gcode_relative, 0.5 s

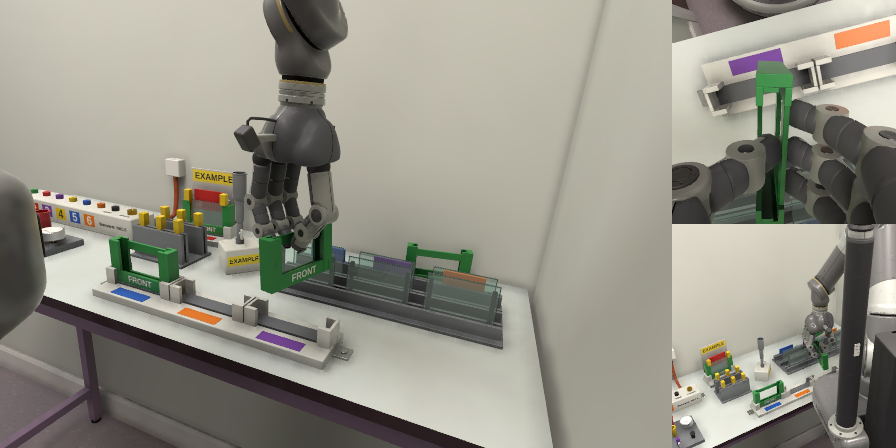R 479 36 146, 0 3 -100, 1 100 3, 0, tips 0 -13 175, 30 9 178, 0 9 177, -30 9 178. Camera 98 -325 328, 76 58 -30, 62 -78 7

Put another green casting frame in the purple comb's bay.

G91 G1 X-11.2 Y-15.6 Z-1.1 A1.3 B-0.1 C-50.0 S0.0
